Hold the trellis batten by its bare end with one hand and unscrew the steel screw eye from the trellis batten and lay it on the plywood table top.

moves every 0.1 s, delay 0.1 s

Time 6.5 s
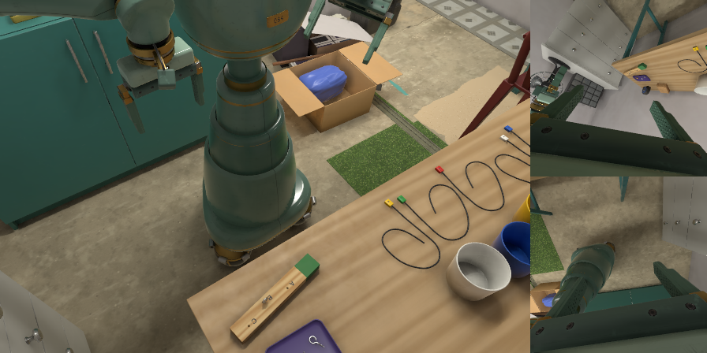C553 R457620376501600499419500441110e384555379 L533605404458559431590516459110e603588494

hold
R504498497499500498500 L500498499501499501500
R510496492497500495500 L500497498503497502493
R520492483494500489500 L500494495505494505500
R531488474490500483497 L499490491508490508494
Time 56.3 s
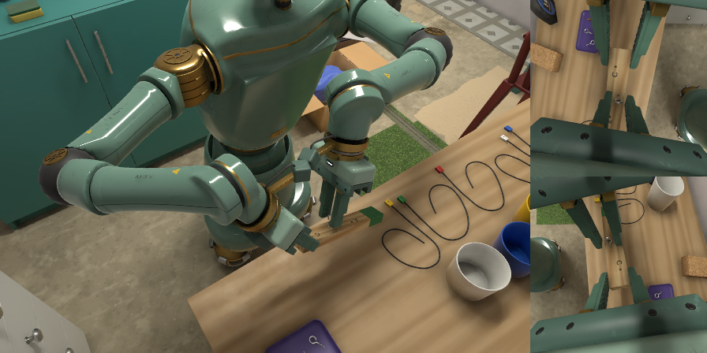C553 R517644326557582510556470423031e420621342 L529645335492591458462536585023e579612412

L500499501495556474500
L500499500495555474500
L499499500495556474500
L499499500495552476478e498506499
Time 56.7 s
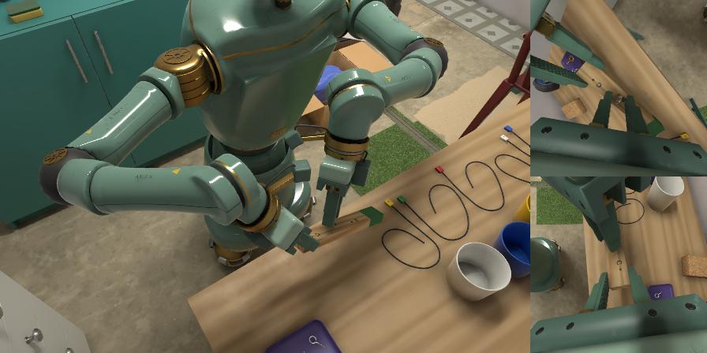C553 R517644326557582510556470423031e420621342 L529645335492591459548540578023e578616411

L500499501497534485500
L500500501499513494500
hold
L499500500500496502500
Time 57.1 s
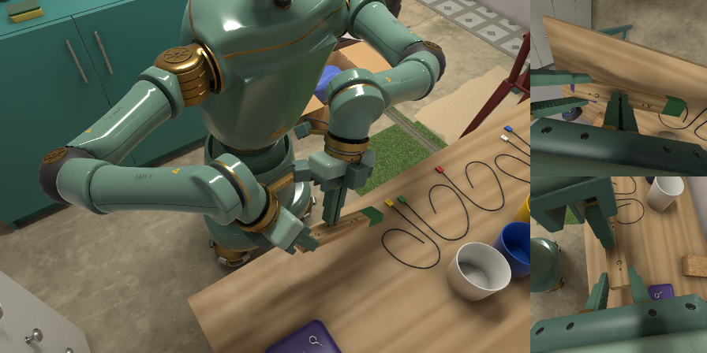C553 R517644326557582510556470423031e420621343 L529645335492591459581530550003e577618410

L500499501502477511500
L500499501504457520500
L500499501505445525500
L499499501505443525500
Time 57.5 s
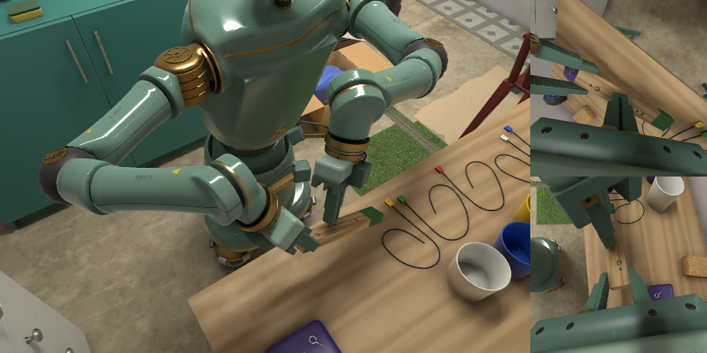C553 R517644326557582510556470423031e420621342 L529645335491591459547540578002e578617411

L499500501505443525500
L500500500505444525500
L500500500505444526500
L500499501505443526500
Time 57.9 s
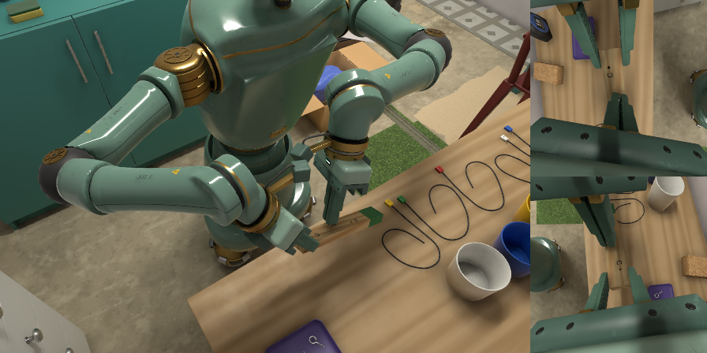C553 R517644326557582510556470423031e420621343 L529645335492591459461535585003e578612412

L500499501505444525500
L500500501505444525500
L500500500505443525500
L500500501505443526500e499485504
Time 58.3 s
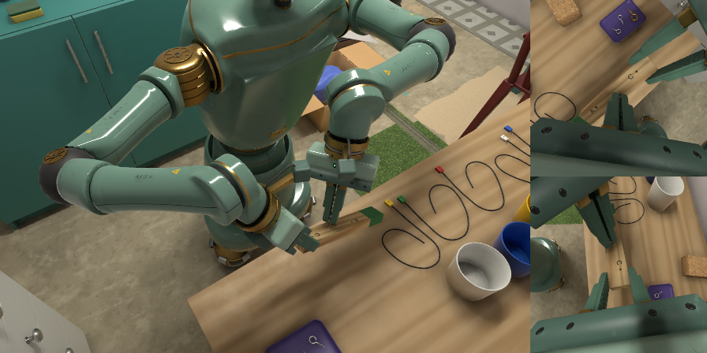C553 R517644326557582510556470423031e420621342 L529645335491591459404504528003e579607413

L500499501504444525500
L500500501504448523500
L500500500503466515500
L500500500501486506500
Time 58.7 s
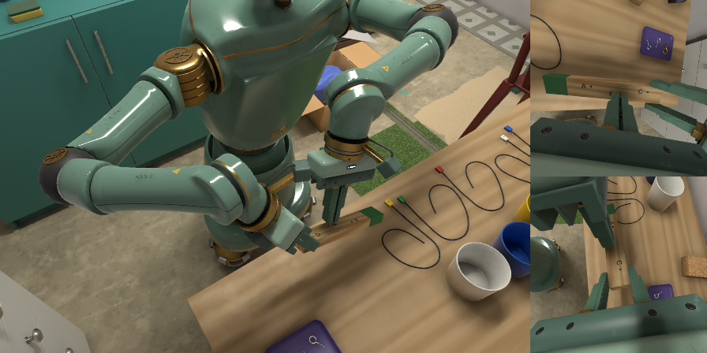C553 R517644326557582510557470423031e420621342 L529644336491591459416471454003e578601414

hold
hold
L500500500500500500520
hold
hold
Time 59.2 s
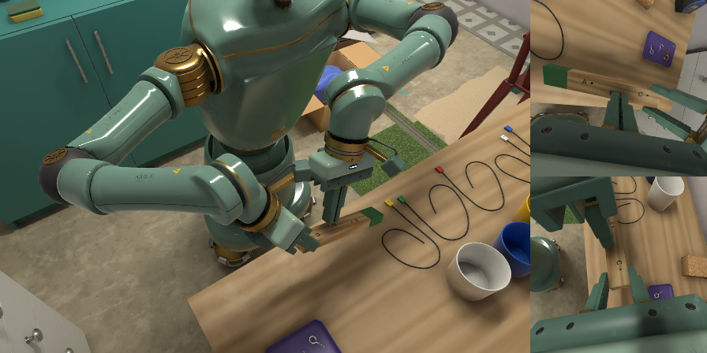C553 R517644326557582510556470423031e420621342 L529644335491591459419469450010e578601415

L500499501
L500498501499503498500
L500499501497522489500
L499499501496543480500
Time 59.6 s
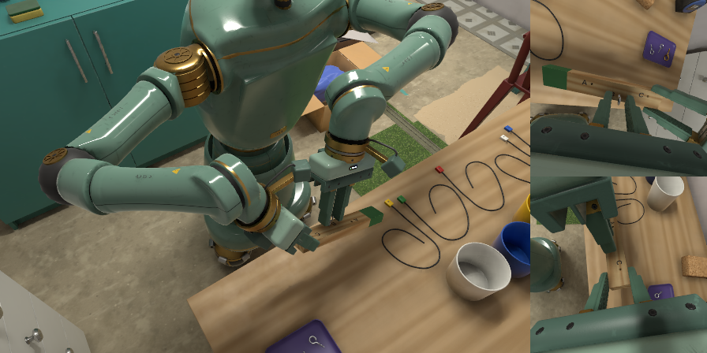C553 R517643326557582510556470423031e420621342 L529644335491591459418470451023e578601415

L499499501496554475500
L499499500495556474500
L499500500495557474500
L500500501495557474500e501511497
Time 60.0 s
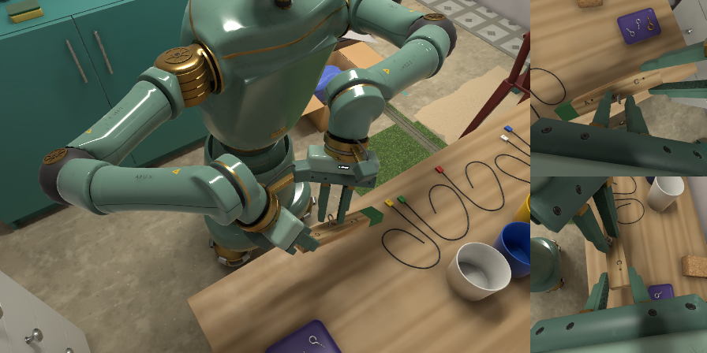C553 R517644326557582510556470423031e420621342 L529644335492591458402499518023e579606413

L500499501495556474500
L500499500495556474500
L499499500495556475500
L500499501495556474500
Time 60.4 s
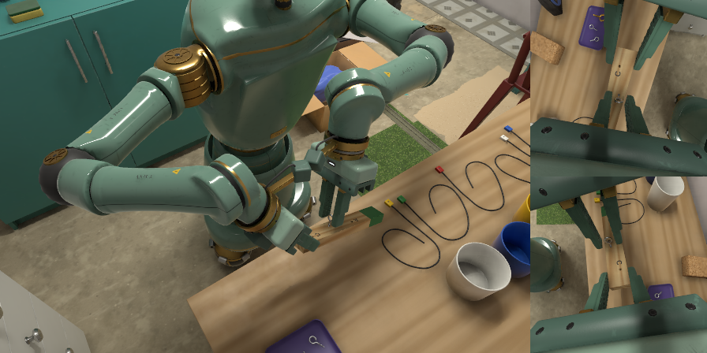C553 R517644326557582510556470423031e420621342 L529644335492591459452533581023e579611412

L500499501495556474500
L499499501495556474500
L499500500495556474500
L500500500495553476478
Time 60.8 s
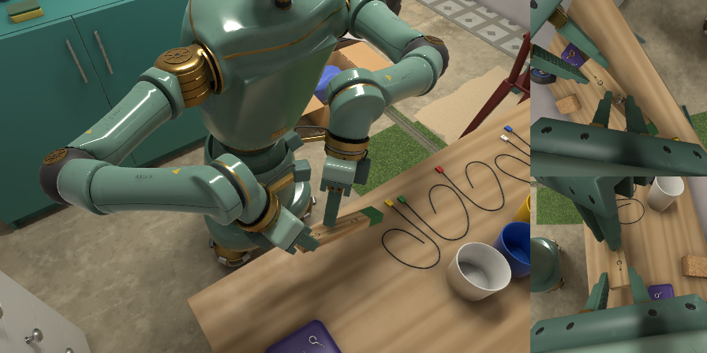C553 R517644326557582510556470423031e420621342 L529644335492591459538541583023e578616411

L500499500496534485500
L500499501
hold
L499499501500496501500
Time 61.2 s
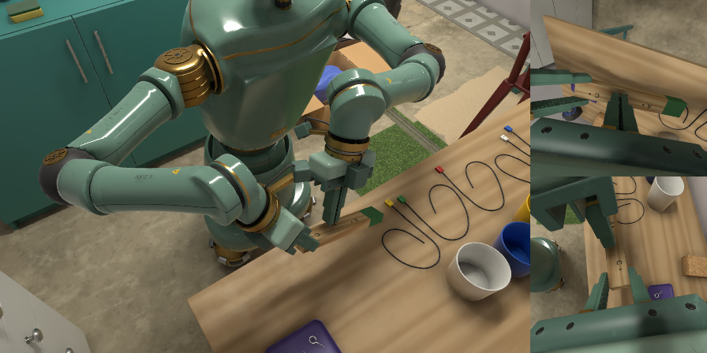C553 R517644326557582510556470423031e420621342 L529645335491591458581531550003e577619410

L499499501502477510500
L500499501504457520500
L500499501505446525500
L500500501505444526500
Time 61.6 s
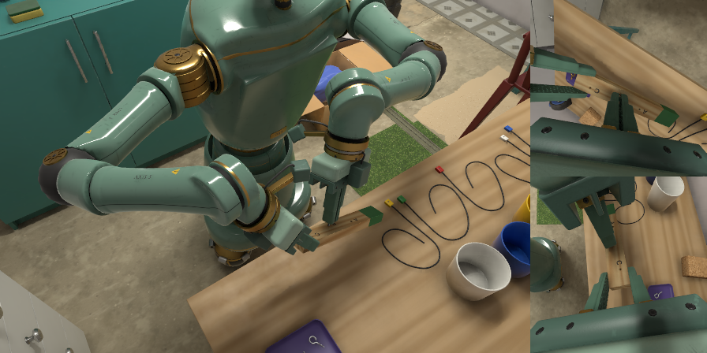C553 R517643326557582510557470423031e420621342 L529644335491591458557539573003e578617410

L499499501505443526500
L499499501505443526500e501484503
L500499500505444525500
L500499501505444525500
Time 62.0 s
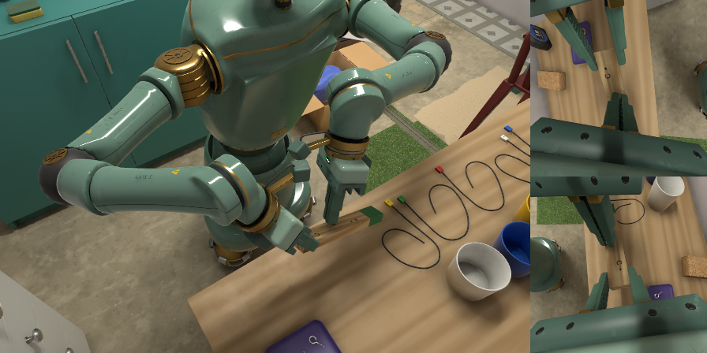C553 R517644326557582510557470423031e420621342 L529644336491590458471538588002e579612412

L500499501505444525500
L500500501505443526500
L500500500505443526500
L500500500505444526500
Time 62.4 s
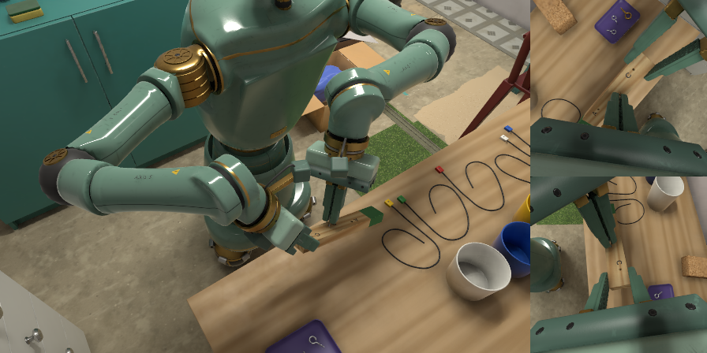C553 R517644326557582510556470423031e420621342 L529644336492591458407508537002e579607413

L500499501505444526500
L500499501504447523500
L500500501503466515500
L500500500501487506500
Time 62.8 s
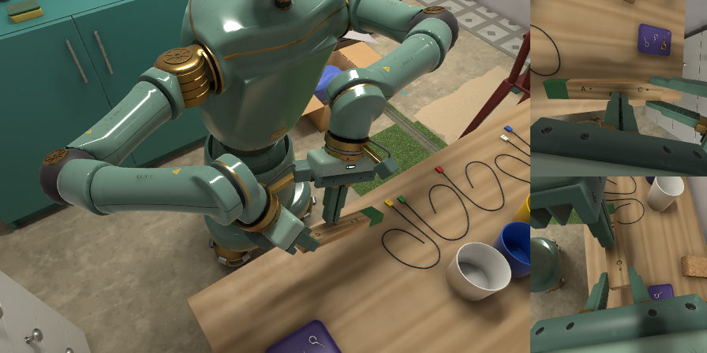C553 R517644326557582510556470423031e420621342 L529644336491591458413473460003e578602414

hold
hold
L500499501500500499520
hold
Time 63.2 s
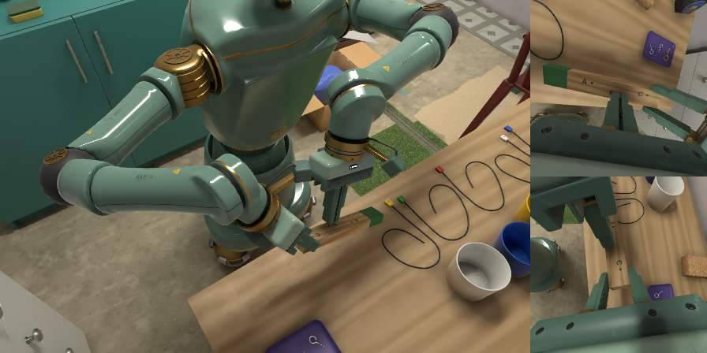C553 R517644326557582510556470423031e420621342 L529644335491591459419469450003e578601415

hold
hold
L500499501499503499500
L499499501498522490500
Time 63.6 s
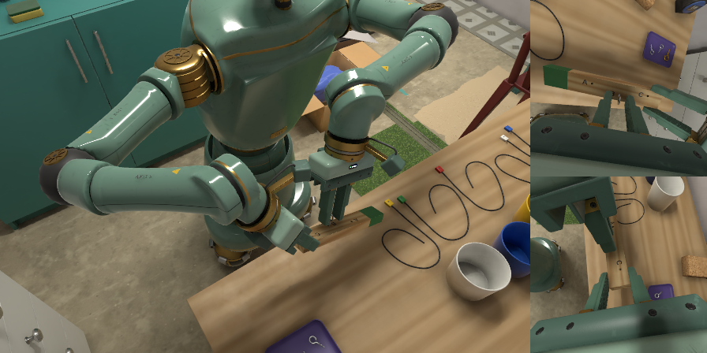C553 R517644326557582510556470423031e420621342 L529644336492591459419470450023e578601415

L499499500496543480500
L499500500495554475500e501510497
L500500501495556474500
L500499501495556474500
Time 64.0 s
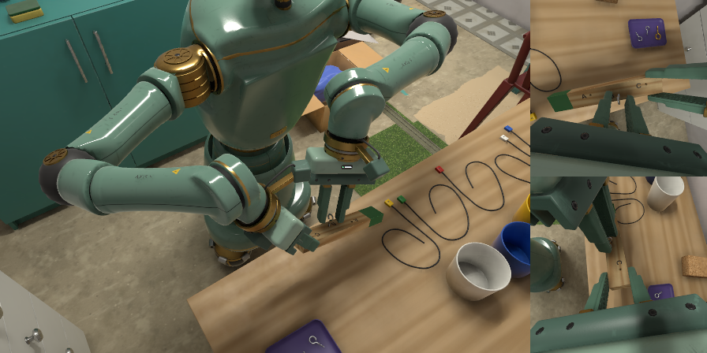C553 R517644326557582510556470423031e420621342 L529644335492590458401490498023e579604414

L500499500495556474500
L500499500495556474500
L499499501495556474500
L499499501495556474500
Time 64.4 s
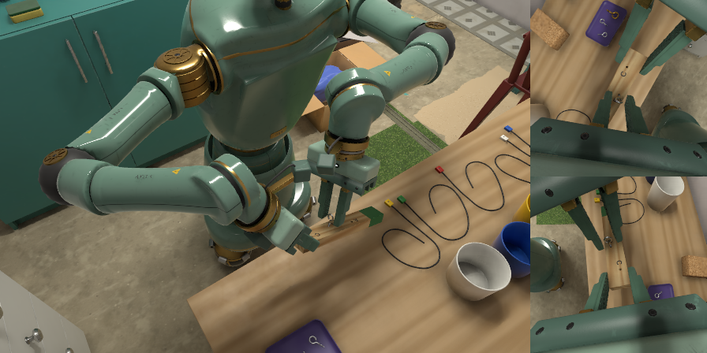C553 R517644326557582510556470423031e420621342 L529644335492590458433526570023e579610412

L499500500495557474500
L500500500495556474500
L500499501495556474500
L500499501495556474500
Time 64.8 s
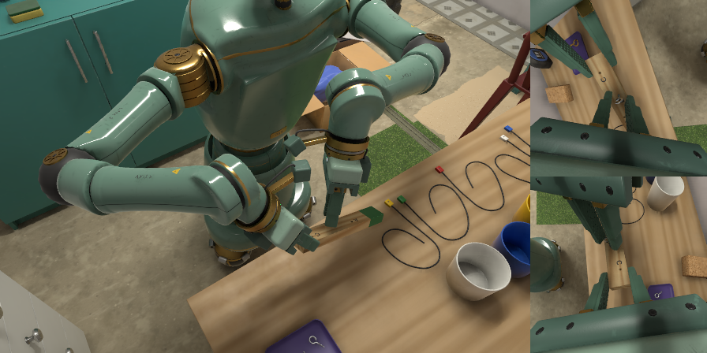C553 R517644326557582510556470423031e420621342 L529644335491591459516542589023e578615411

L499499501495552476478
L499499500496533484500
L500499500498513494500
L500499501
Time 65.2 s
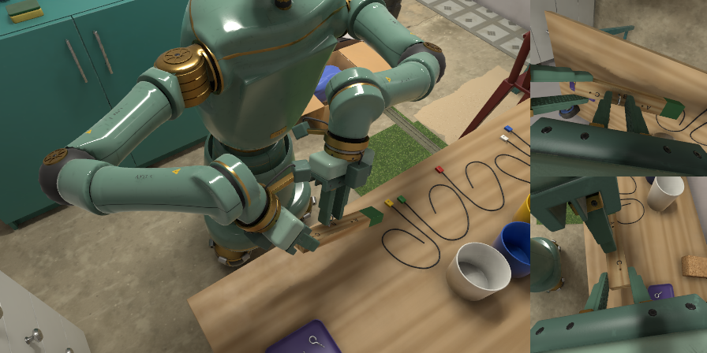C553 R517644326557582510556470423031e420621342 L529644335492591458579531552023e577619410

L500499501500500500500
hold
L499499500501496502500
L500499501502477511500
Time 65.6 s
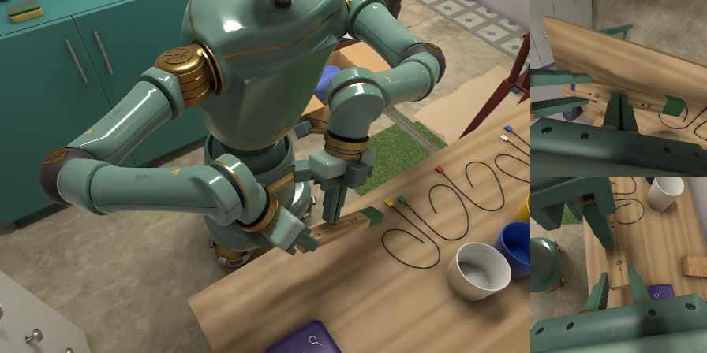C553 R517643326557582510556470423031e420621342 L529644336492591458581531550002e577619410

L500499501504457520500
L500499501505446524500
L500499501505444526500
L500499501505444526500
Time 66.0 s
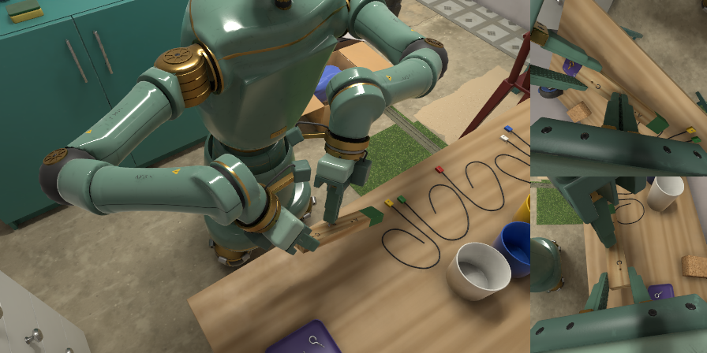C553 R517643326557582510556470423031e420621342 L529644336492591459537541583002e578616411

L500499501505444525500
L500499501505444525500
L500499501505443526500
L500499501505443526500e500483504
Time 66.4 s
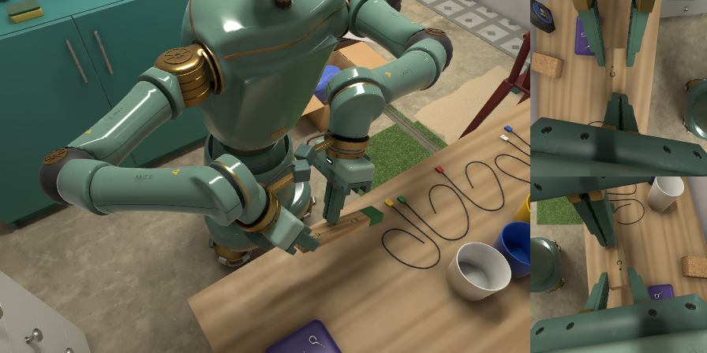C553 R517644326557582510557470423031e420621342 L529644336492591458451533581002e579611412

L500499501505444525500
L500498501505443525500
L500498501505443526500
L500499501505444526500
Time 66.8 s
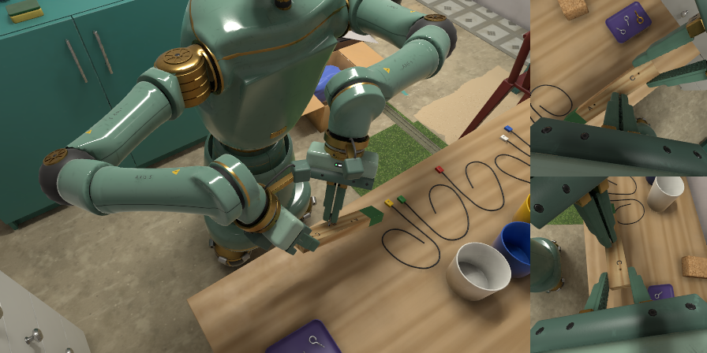C553 R517643326557581510557470423031e420621342 L529644336492591459402499517002e579605413

L500499501504447524500
L500498501502467515500
L500499501501487506500
L500499501
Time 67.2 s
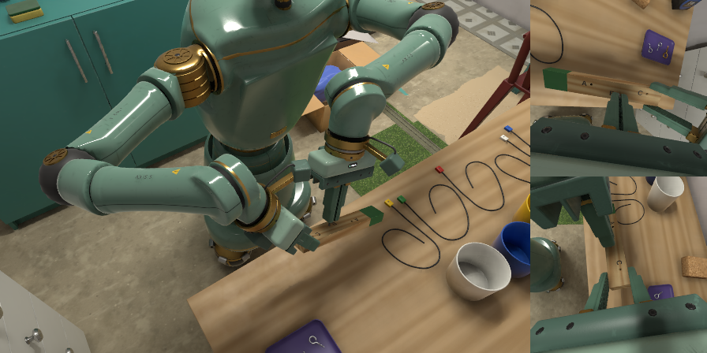C553 R517643326557581510557470423031e420621342 L529644336491591458418470451003e578600415

hold
hold
hold
L500499501500500499520
hold
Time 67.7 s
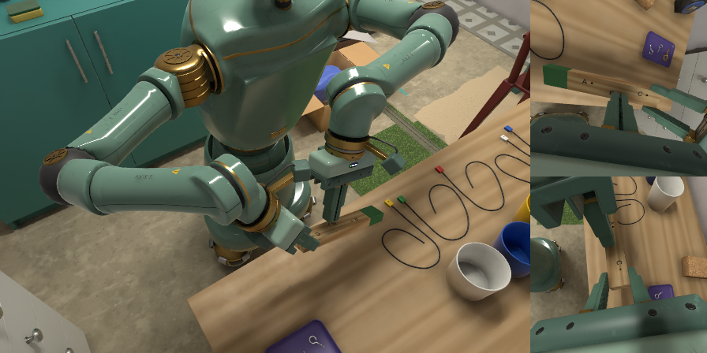C553 R517643326557582510557470423031e420621342 L529644336491591459419469450002e578600415

L500499501
hold
L500499501499512495500
L500499501497534485500
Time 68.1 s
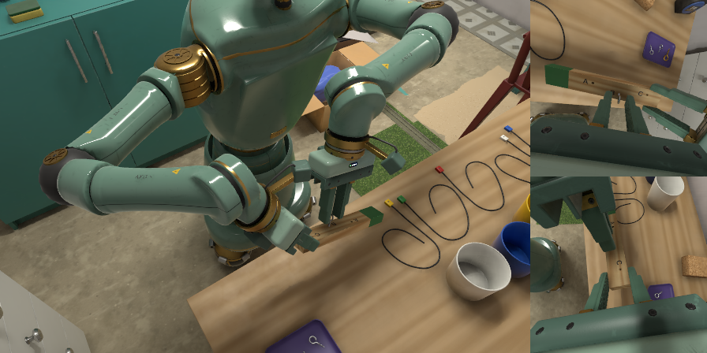C553 R517644326557582510556470423031e420621342 L529643336492591459418470451022e578600415

L500500500495550477500
L499500500495555475500
L499500500495556474500
L499499500495556474500
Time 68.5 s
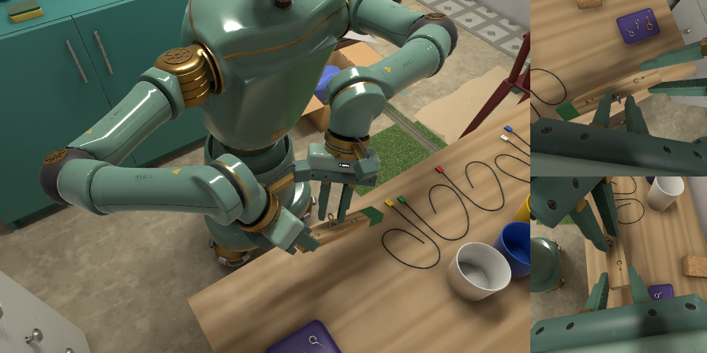C553 R517644326557582510556470423031e420621342 L529644336491591459402499518022e579605413

L499500501495556474500e499509497
L499500501495556474500
L500499501495556474500
L500500500495556474500
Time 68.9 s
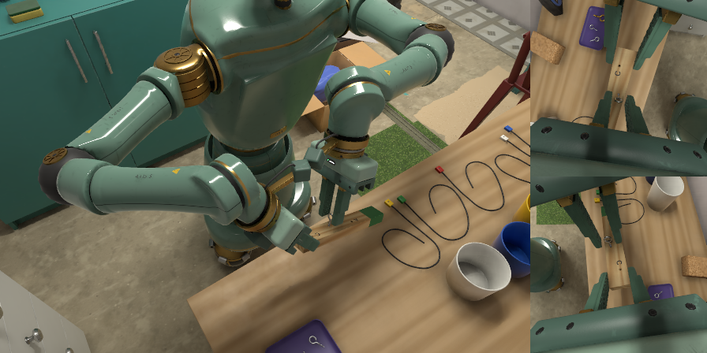C553 R517643326557582510556470423031e420621342 L529644336492591458452533581022e579610412

L500500500495556474500
L499500500495556475500
L499499500495556474500
L500499500495556474500
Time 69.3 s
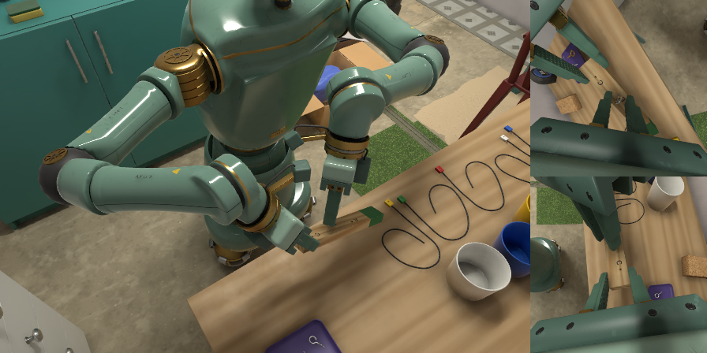C553 R517644326557582510556470423031e420621342 L529644336491591459538541583022e578615411

L500500501496544480478
L500500501498522490500
L500499501499506497500
hold
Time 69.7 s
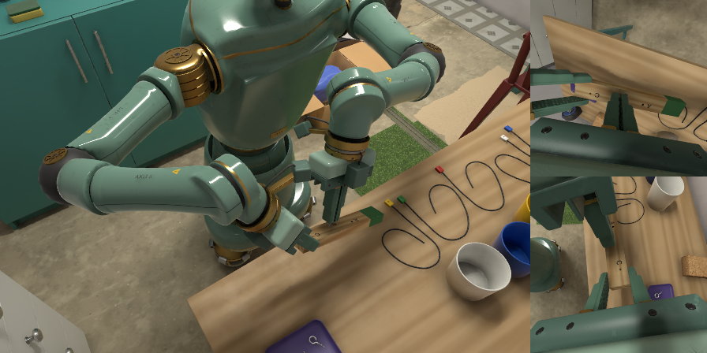C553 R517644326557582510556470423031e420621342 L529644336492591459581530550003e577619410

L499499501501488506500
L500499501503466516500
L500498501504450523500
L500498501505445525500
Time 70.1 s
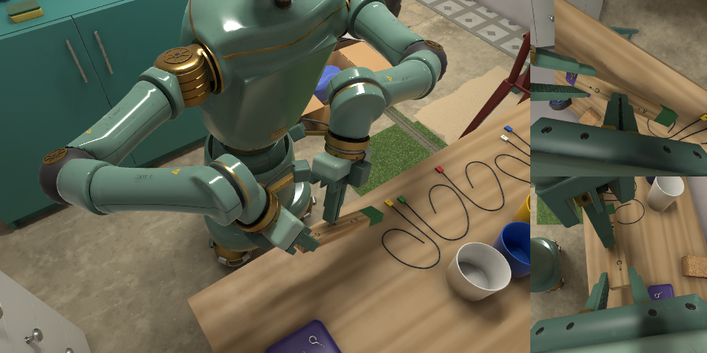C553 R517643326557582510556470423031e420621342 L529644336491591459557539573003e578618410

L499498501505443525500
L500498501505443526500
L500498501505444526500
L500498502505444526500
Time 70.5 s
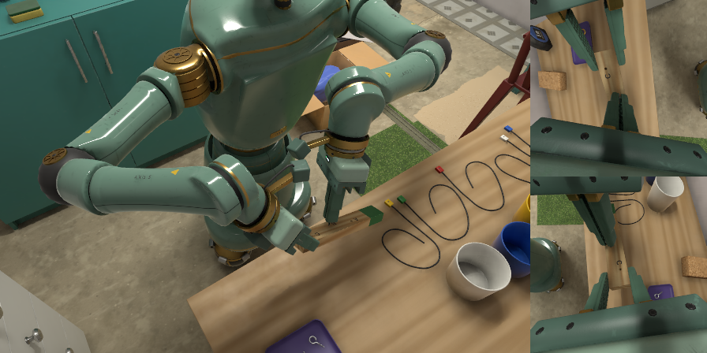C553 R517643326557581510556470423031e420621343 L529644336492591458472538588003e579613411

L500498501504456520500
L500498501502477510500
hold
hold
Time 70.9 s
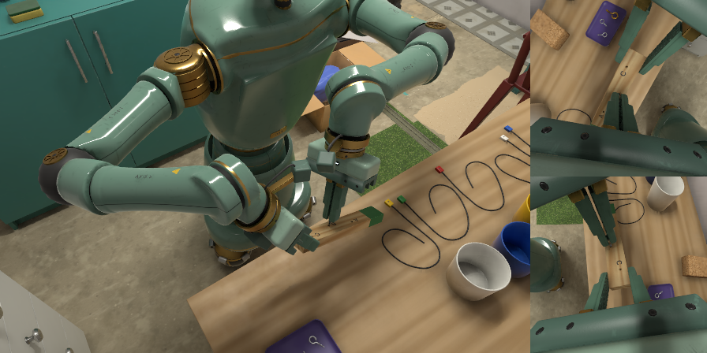C553 R517644326557582510556470423031e420621342 L529643336492591459425522563002e579609412

hold
L500495503
R498500499501499500500 L500491505499499500500
R494501494503499499500 L501488506498496503500
R488503487506498499500 L502489507496491506500
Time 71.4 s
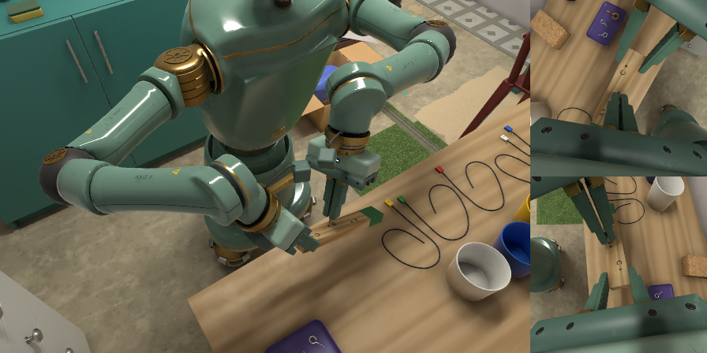C553 R517644326557582511557471423031e420621342 L529642337492590458425522562002e579608413

R480506478510496499500 L502496505491483511500
R473509471512495498500 L503506502487477515500
R469515465514495498500 L503520500486474517500
R467519463515494498500 L503532500487476516500
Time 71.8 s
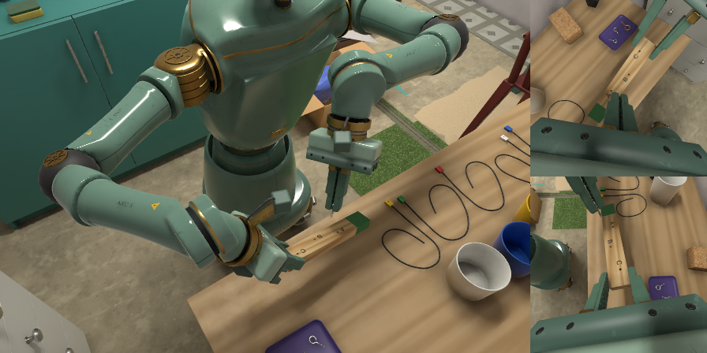C553 R509646318557578524561479423031e419623343 L530640338490583445410517541002e587608416

R469524465515494498500 L502539500489481513500
R472528468513495499500 L502542499492486510500e508526500
R477530475510496500500 L501539497495491506500e503524498
R483529481508497500500 L500533496498496503500
